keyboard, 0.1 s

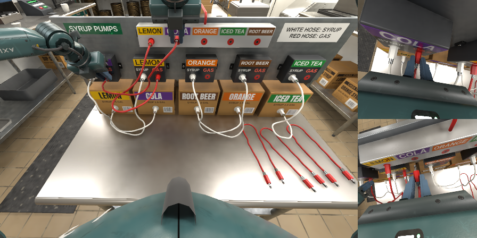R -6 139 469, 1 84 55, 100 -1 -1, 14. L -285 294 518, 13 82 55, 99 -14 -2, 14. Base. Head 0 46. Camera 520, 0 71 70, 100 0 0

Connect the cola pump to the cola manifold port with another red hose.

R> x14 L> x14
